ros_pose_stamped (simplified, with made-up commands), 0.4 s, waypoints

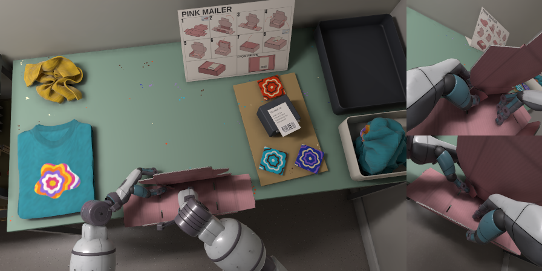R 668 11 825, -36 0 -93, 93 -2 -36, 55, tips 28 39 154, 29 106 159, 5 123 154. L 792 95 813, -15 -87 -46, -99 11 11, 12, tips 21 -41 153, 30 -71 154, 6 -74 154. Base. Camera 557 -27 2106, 30 -4 -95, -13 -99 0
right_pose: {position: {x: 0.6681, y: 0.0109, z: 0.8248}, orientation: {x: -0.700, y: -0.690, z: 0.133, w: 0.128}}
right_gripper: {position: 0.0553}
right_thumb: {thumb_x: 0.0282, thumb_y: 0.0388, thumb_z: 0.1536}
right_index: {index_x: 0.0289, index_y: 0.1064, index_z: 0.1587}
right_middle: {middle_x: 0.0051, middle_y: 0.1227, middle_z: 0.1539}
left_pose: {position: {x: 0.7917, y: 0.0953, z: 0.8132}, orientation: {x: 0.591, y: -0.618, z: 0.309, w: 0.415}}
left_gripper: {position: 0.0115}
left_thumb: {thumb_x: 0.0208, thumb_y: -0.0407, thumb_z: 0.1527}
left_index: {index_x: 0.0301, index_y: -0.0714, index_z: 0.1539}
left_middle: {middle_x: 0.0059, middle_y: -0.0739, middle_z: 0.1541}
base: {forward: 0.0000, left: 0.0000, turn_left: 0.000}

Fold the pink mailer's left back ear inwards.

right_pose: {position: {x: 0.6643, y: 0.0114, z: 0.8171}, orientation: {x: -0.694, y: -0.689, z: 0.148, w: 0.148}}
right_gripper: {position: 0.0409}
right_thumb: {thumb_x: 0.0283, thumb_y: 0.0420, thumb_z: 0.1530}
right_index: {index_x: 0.0289, index_y: 0.1066, index_z: 0.1587}
right_middle: {middle_x: 0.0055, middle_y: 0.1211, middle_z: 0.1557}
left_pose: {position: {x: 0.7860, y: 0.0997, z: 0.8104}, orientation: {x: 0.588, y: -0.636, z: 0.317, w: 0.386}}
left_gripper: {position: 0.0143}
left_thumb: {thumb_x: 0.0207, thumb_y: -0.0392, thumb_z: 0.1528}
left_index: {index_x: 0.0301, index_y: -0.0727, index_z: 0.1539}
left_middle: {middle_x: 0.0059, middle_y: -0.0747, middle_z: 0.1537}
